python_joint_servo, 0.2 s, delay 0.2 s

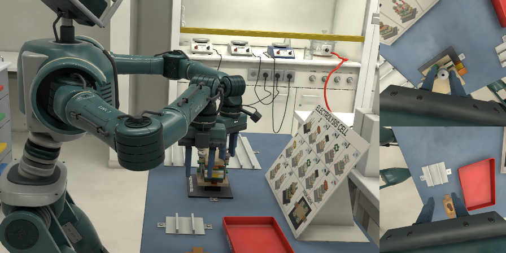R joints 82 66 -73 127 93 -99 -22, 356 -258 171, 0 0 -100, 99 -13 0, 42. L joints 89 10 -91 78 -90 88 -168, 491 -4 124, 0 0 -100, -82 -57 0, 32. Torso joints 390. Base. Camera 128 -1343 619, 17 94 -29, 99 -16 5
right.servo_j([1.424, 1.156, -1.281, 2.210, 1.621, -1.731, -0.387])
right.gripper.move(0.042)
left.servo_j([1.558, 0.183, -1.595, 1.361, -1.576, 1.540, -2.927])
left.gripper.move(0.032)
torso.move(0.390)
base.move(0.000, 0.000, 0.000)

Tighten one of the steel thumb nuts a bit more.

left.servo_j([1.565, 0.184, -1.590, 1.366, -1.571, 1.548, -2.750])
left.gripper.move(0.043)
